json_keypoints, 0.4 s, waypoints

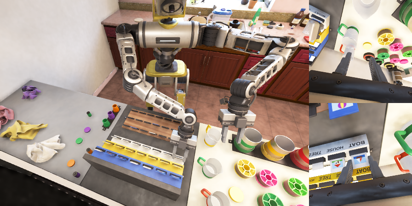R 559 68 47, 53 -14 -83, 26 97 0, 38. L 526 261 186, 49 0 -87, 0 100 0, 46. Base. Camera 794 -10 714, -64 -7 -76, -7 100 -3
{"right": {"points": [495.1, 85.4, 146.9, 551.6, 40.3, 46.8, 566.8, 96.6, 47.0]}, "left": {"points": [466.6, 260.7, 290.2, 525.8, 294.1, 185.9, 525.6, 228.0, 185.6]}, "base": [0.0, 0.0, 0.000]}

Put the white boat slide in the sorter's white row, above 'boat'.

{"right": {"points": [495.7, 84.7, 146.8, 549.3, 32.8, 45.9, 568.6, 103.5, 46.5]}, "left": {"points": [466.7, 260.7, 290.1, 526.0, 294.1, 185.8, 525.8, 227.9, 185.5]}, "base": [0.0, -0.1, 0.000]}
